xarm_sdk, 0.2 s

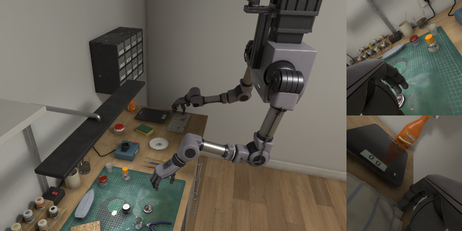R 437 -493 18, 1 -16 -99, 91 -40 7, 48, tips 15 14 124, 23 77 126, 5 77 126, -13 77 122, -35 78 109. L 500 299 103, 0 0 -100, -98 -18 0, 55, tips 15 -11 124, 24 -82 125, 5 -82 126, -14 -82 122, -36 -83 109. Base. Camera 461 1143 960, 1 -86 -51, -100 -3 4
right.set_servo_cartesian([437.2, -493.1, 17.9, 175.7, 8.3, 65.5])
right.set_gripper_position(422)
right.move_thumb(15.0, 14.4, 124.1)
right.move_index(23.2, 77.2, 125.6)
right.move_middle(5.0, 76.9, 125.7)
right.move_ring(-13.4, 76.8, 121.7)
right.move_little(-34.5, 77.7, 109.3)
left.set_servo_cartesian([500.3, 299.1, 103.2, -179.8, -0.2, -79.9])
left.set_gripper_position(490)
left.move_thumb(14.7, -11.4, 124.4)
left.move_index(23.6, -81.6, 125.2)
left.move_middle(5.0, -81.9, 125.6)
left.move_ring(-13.9, -82.0, 121.8)
left.move_little(-35.5, -82.6, 109.1)
base.move(0.0, 0.0, 0.0)

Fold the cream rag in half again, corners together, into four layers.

right.set_servo_cartesian([432.5, -491.7, 17.2, 167.4, 7.5, 65.4])
right.set_gripper_position(374)
right.move_thumb(15.0, 16.4, 125.1)
right.move_index(23.2, 75.2, 125.6)
right.move_middle(5.0, 74.9, 125.7)
right.move_ring(-13.5, 75.8, 121.7)
right.move_little(-34.5, 76.7, 109.3)
left.set_servo_cartesian([499.2, 299.3, 102.9, -179.8, -0.1, -79.9])
left.move_thumb(14.8, -12.0, 124.4)
left.move_index(23.7, -81.0, 125.2)
left.move_middle(5.0, -82.0, 125.6)
left.move_ring(-14.0, -81.3, 121.8)
left.move_little(-35.7, -82.8, 109.1)
base.move(-0.2, -0.2, 0.0)
